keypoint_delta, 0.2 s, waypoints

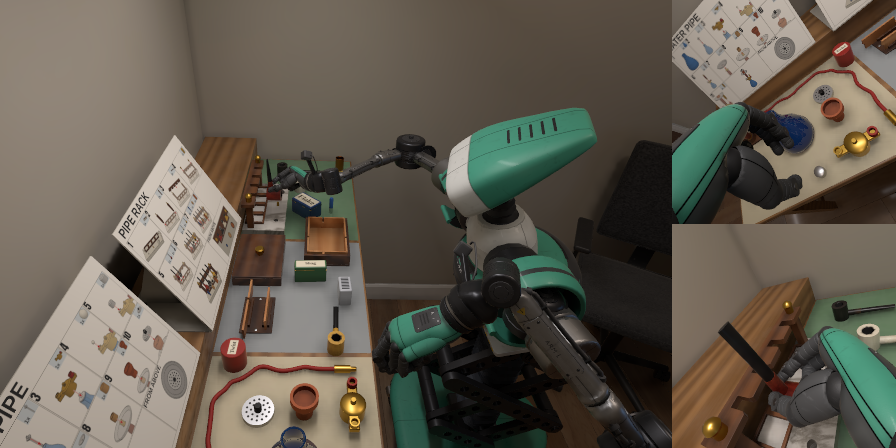R -164 733 1187, -86 50 -6, -9 -3 100, 4, tips 15 32 124, 16 58 125, 7 45 63, -10 43 56, -22 42 51. L 141 605 451, 0 100 0, 100 0 5, 31, tips 15 -24 124, 23 -70 125, 6 -70 125, -10 -41 66, -21 -39 59. Base. Camera 867, 3 59 81, 100 -5 0

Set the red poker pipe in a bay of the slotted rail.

R493529485498495499498496490t501513496i502488495m500500500r500499500l501499501 L501499501503501498494500498t500500500i500500500r500500500l501500499
